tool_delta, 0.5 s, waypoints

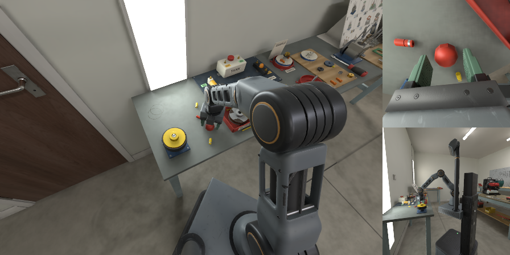R 90 597 397, 0 100 0, 96 0 -28, 58. Base. Head 27 58. Camera 631, 0 85 53, 100 0 0

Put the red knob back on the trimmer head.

R500500520500500500460 B500500500 E499498
